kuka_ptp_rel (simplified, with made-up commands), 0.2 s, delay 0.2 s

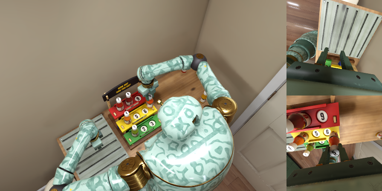R joints 87 27 -83 106 133 -121 115, 400 -85 1023, -15 -2 -99, 9 -100 1, 27. L joints 57 70 -58 132 116 -115 5, 343 300 985, -1 0 -100, 100 0 -1, 39. Torso joints 368. Base. Camera -114 298 2168, 41 -27 -87, -56 -83 -1

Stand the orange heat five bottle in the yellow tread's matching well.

R: PTP_REL {A1 0.78, A2 -5.09, A3 -0.47, A4 -4.01, A5 -1.16, A6 2.58, A7 7.74}
R: GRIP(16.7)
L: PTP_REL {A1 -0.03, A2 -0.04, A3 -0.03, A4 -0.05, A5 -0.06, A6 0.02, A7 -0.03}
